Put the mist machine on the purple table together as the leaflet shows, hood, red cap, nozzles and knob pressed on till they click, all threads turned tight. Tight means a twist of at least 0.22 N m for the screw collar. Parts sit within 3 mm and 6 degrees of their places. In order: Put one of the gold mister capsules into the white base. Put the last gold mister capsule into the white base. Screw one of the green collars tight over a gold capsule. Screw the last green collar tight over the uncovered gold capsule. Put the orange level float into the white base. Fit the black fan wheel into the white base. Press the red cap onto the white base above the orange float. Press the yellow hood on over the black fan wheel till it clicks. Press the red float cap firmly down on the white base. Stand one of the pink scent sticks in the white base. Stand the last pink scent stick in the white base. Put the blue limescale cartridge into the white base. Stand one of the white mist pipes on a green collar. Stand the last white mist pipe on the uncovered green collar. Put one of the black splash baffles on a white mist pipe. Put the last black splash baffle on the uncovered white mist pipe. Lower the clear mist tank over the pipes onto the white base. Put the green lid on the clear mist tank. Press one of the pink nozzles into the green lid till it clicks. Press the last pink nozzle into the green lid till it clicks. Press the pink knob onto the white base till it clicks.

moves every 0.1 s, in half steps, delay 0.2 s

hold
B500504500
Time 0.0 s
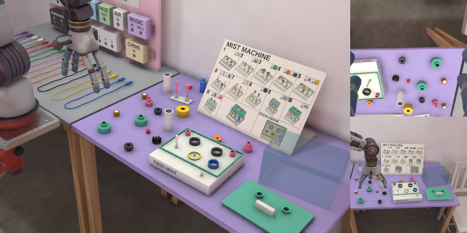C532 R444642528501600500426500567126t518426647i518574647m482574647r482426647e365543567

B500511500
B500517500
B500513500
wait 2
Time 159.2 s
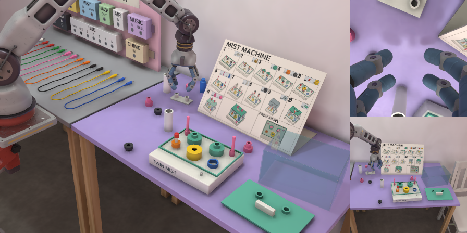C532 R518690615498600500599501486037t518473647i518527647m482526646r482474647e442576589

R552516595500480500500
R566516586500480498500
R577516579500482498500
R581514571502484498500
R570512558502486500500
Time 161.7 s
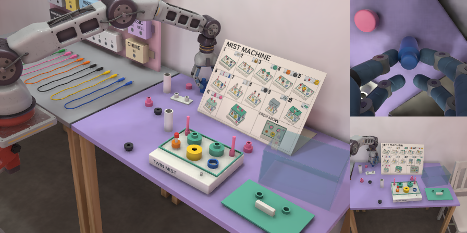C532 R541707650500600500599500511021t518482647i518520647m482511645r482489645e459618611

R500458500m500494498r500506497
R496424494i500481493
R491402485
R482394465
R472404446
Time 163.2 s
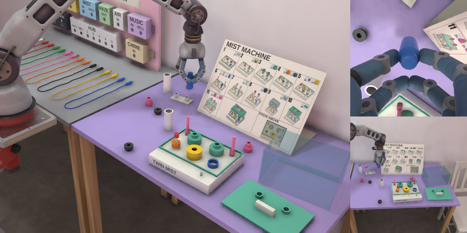C532 R525679604500600500599500510020t518483647i518519647m482507643r482495643e442576586

R510508381
R516506383498502500500
R520508384
R522508384
R523508386500502500500
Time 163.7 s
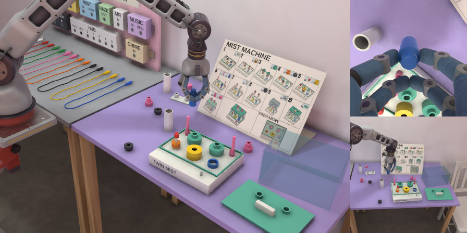C532 R527681574499600500600500509020t518483647i518519647m482507643r482495643e444575571

R527506386
R527508386
R526510384
R526508384500502500500
R527508386
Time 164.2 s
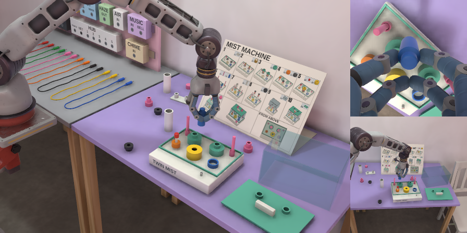C532 R534683545499600501600501508020t518483647i518519647m482507643r482495643e448581557

R527510388
R527514388498502498500
R522524406
R514538441
R506540474
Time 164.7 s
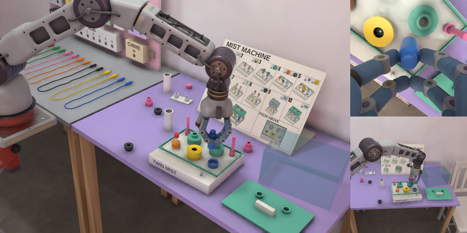C532 R540686516500600500600500506020t518483647i518519647m482507643r482495643e454592542

hold
R500504498500500500500
hold
hold
hold
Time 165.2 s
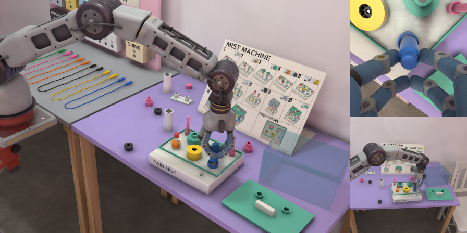C532 R542692510500600500600500506020t518483647i518519647m482507643r482495643e457599538

R498504500
R498508498
R498510498
R498510500
R500510500
R500510500
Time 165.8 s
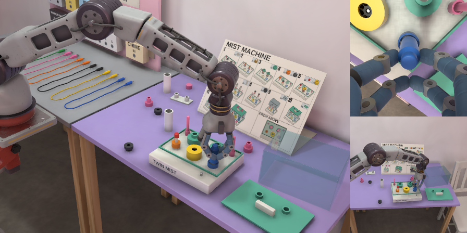C532 R541693510500600500600500506020t518483647i518519647m482507643r482495643e457599537

R500510500
R500508500
R500510500
R500508500
R500506500
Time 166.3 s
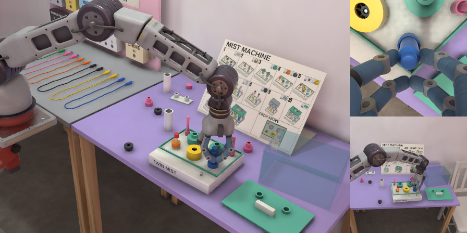C532 R541696510500600500600500506020t518483647i518519647m482507643r482495643e457600537

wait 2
Rt500510496i500486495m500495498r500504498
R500502500t500503499i500495499m500498499r500502499
Rt500499500i500501500m500501500r500499500
hold
Rt500499500i500501500m500501500r500499500
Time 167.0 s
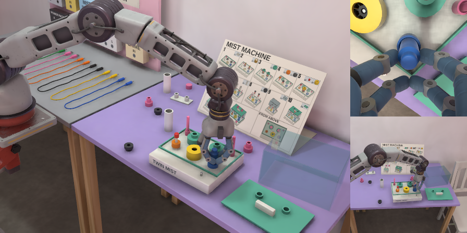C532 R541697510500600500600500506021t518482647i518519647m482507643r482494643e457601537

Rm500501500r500499500
Rt500497500i500503500m500503500r500497500
Rt500493499i500507499m500510501r500490501
Rm500513502r500486502
Rt500497500i500503500m500512503r500487503
R500496500m500508502r500491502
R500470500i500498500
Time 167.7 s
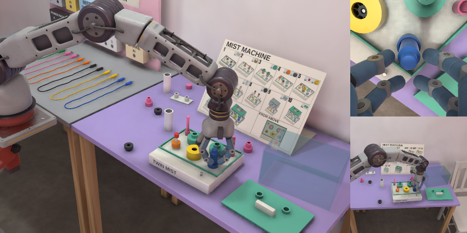C532 R541697510500600500600500506035t518475646i518526646m482516644r482485644e458601537

R496438506t500499500i500499500m500504501r500496501
R480436535t500496500i500503500m500506501r500494501
R461458573
R448480598498502502500m500504500r500496500
R445486606
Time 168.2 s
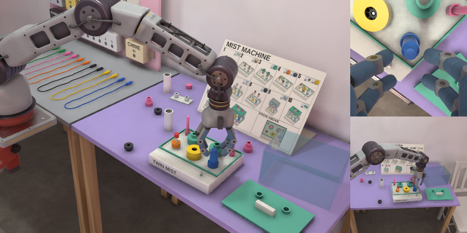C532 R540688512500600500600500506037t518473647i518526646m482525647r482475647e455595539

R445492606500502500500
R443490606
R443492604
R445490606
R445490604
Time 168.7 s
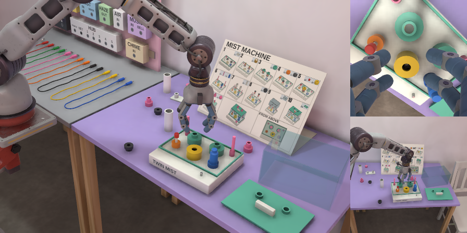C532 R526685538500600499600500505042t518471647i518529647m482529647r482471647e444577553

R445492606500502500500
R445504602
R448520596
R464538566
R480550537
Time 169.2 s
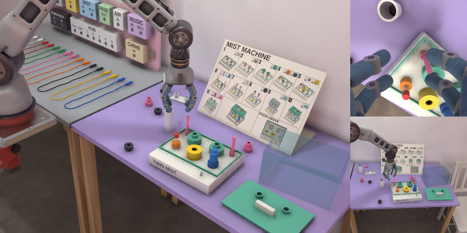C532 R512683565500600499600500504042t518471647i518529647m482529647r482471647e434566566

R493540512
hold
hold
hold
R496520498
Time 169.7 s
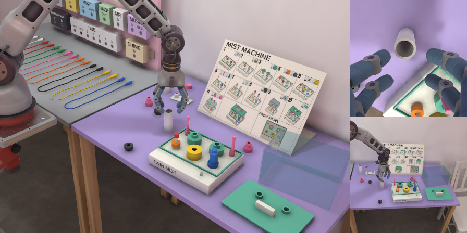C532 R507692574500600499600500504042t518471647i518529647m482529647r482471647e435567571

R492538499502502500500t500502500i500498500m500498500r500502500
R492548499t500506500i500495500m500494500r500506500
R498540500t500509500i500492500m500491500r500509500
R500526500t500511500i500490500m500489500r500511500
Rt500506500i500495500m500495500r500506500
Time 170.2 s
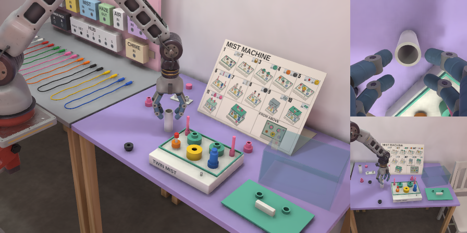C532 R506699574500600500600500503036t518475647i518527647m482526647r482474647e438569570

R500500500t500500499i500501500m500494500r500505500
Rt500505498i500493498m500495498r500505498
Rt500510497i500486496m500489496r500510496
Rt500514496i500480494m500486494r500514494
Ri500481493
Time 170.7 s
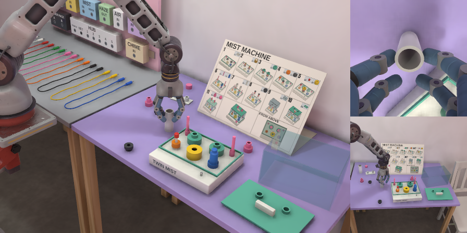C532 R506701574500600500600500503027t518480647i518523647m482516646r482484646e439571571

R502486500t500513495i500480493m500493497r500508497
R504462498
R517440489
R540432475
R566440462
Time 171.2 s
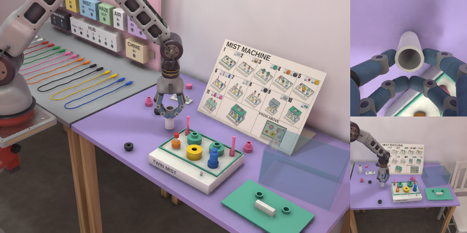C532 R506696574500600500600500503025t518481647i518522647m482506642r482494642e438569570

R583456452500498502500
R589472444
R588476436
R579476429
R571476419
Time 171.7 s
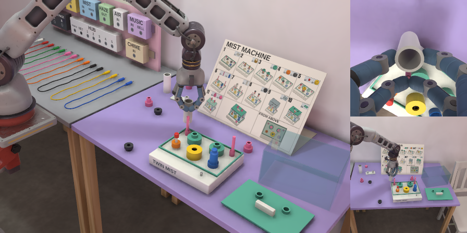C532 R524684563499600501600501504025t518481647i518522647m482506642r482494642e442573566

R560476412
R550476407
R542478403500498498500
R538484401
R531502418
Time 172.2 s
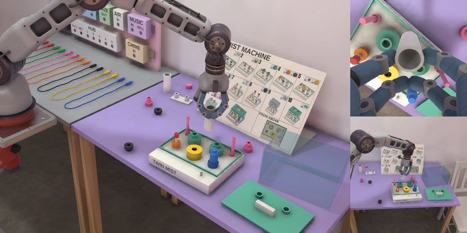C532 R540677541499600501600501504025t518481647i518522647m482506642r482494642e451584555

R519524449
R509530477
R503518492
hold
hold
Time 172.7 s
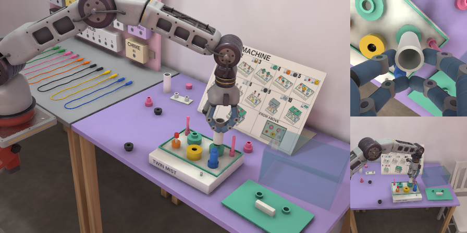C532 R545680527500600501600500505025t518481647i518522647m482506642r482494642e456594547

hold
R498502502
R496504502498500502500
R496506502
R498510500
R500510500
R500512500
